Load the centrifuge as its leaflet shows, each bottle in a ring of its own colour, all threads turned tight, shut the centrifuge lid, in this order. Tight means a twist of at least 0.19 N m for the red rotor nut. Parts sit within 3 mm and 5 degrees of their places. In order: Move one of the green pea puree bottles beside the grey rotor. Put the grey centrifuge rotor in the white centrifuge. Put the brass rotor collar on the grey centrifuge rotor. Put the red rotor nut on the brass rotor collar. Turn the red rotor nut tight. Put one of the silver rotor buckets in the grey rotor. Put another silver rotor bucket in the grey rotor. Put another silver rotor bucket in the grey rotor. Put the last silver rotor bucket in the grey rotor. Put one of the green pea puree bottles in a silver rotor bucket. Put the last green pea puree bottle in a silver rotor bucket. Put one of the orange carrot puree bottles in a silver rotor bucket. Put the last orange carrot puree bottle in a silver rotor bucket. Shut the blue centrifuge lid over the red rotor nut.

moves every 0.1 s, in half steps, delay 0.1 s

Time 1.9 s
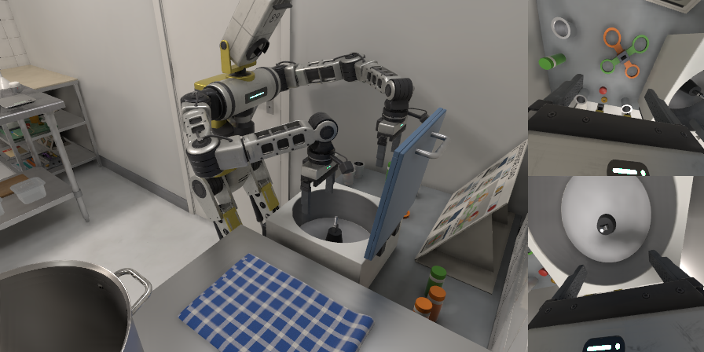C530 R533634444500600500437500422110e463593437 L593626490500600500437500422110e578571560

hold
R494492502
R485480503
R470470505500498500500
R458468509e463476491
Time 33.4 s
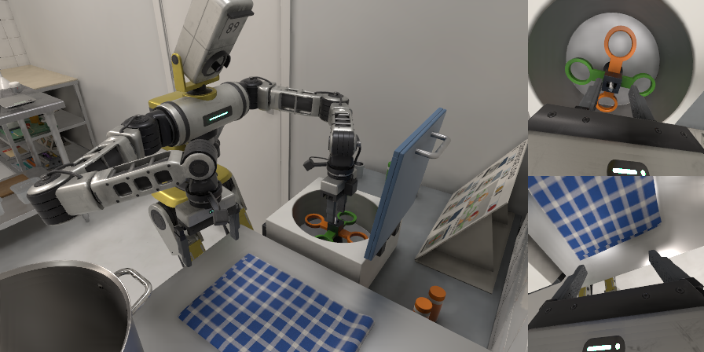C530 R469625390500600500424500434110e399588388 L546642443500600498562501578048e554591515

L522468613496490505500e533486618
L525482620496490505500
L527496624498490504500
L526508625498488504500
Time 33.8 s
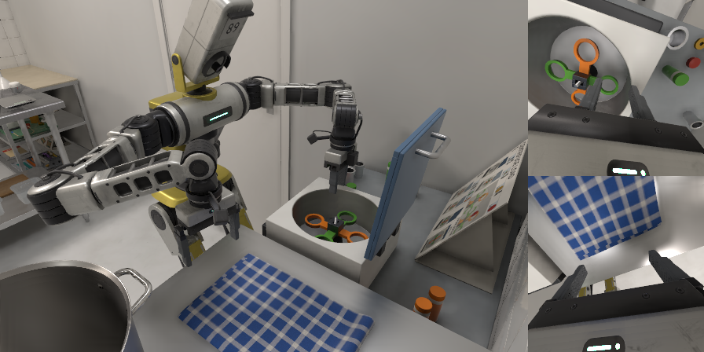C530 R469625390500600500424500434110e399588388 L550634465497600494557506582048e561589539

L522526623499488503500
L520542616501490502500
L516562610506490501500
L511578603508490497500
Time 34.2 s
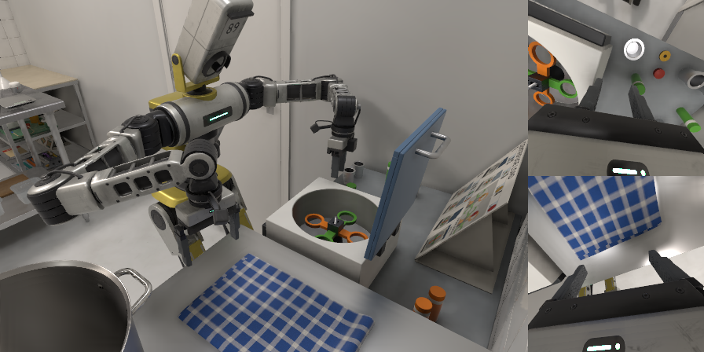C530 R469625390500600500424500434110e399588388 L556639491496600493550508586048e558592567

L507586597509490496500
L507586589508490497500
L506580578506492498500
L503570563503494498500
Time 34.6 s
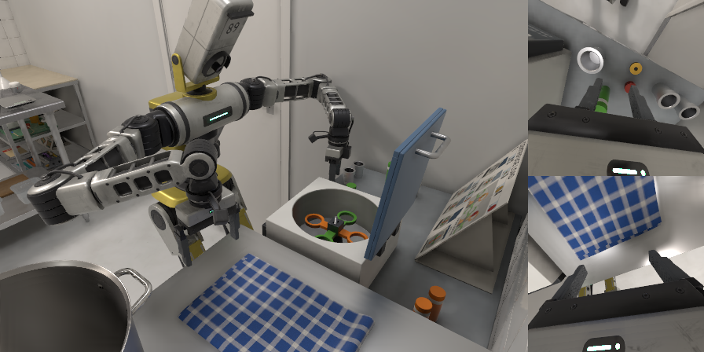C530 R469625390500600500424500434110e399588388 L558654510498600497544503590048e550595585

L502552539
L502534518502498499500
L502518506
hold
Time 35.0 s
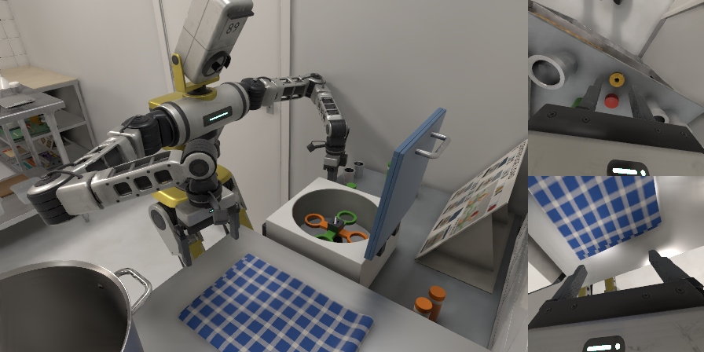C530 R469625390500600500424500434110e399588388 L558668522500600500541500591048e546595591

L500500500
hold
hold
L499514498
L500528500
